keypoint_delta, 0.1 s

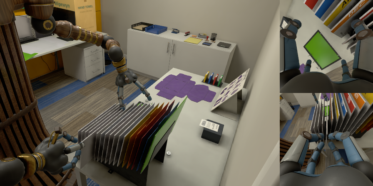R -231 634 574, 40 46 79, 35 72 -60, 28, tips 0 -24 179, 24 0 178, 0 24 179, -24 0 178. L 3 639 952, 40 88 -25, -53 0 -85, 195, tips 0 109 179, 110 0 179, 0 -110 179, -110 0 179. Base. Camera 896, 3 53 85, 100 -6 0

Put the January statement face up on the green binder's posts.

R513506521503502497498497503t500503500i498500500m500498500r502500500 L500500500t500501500i500500500m500500500r500500500 B500500500
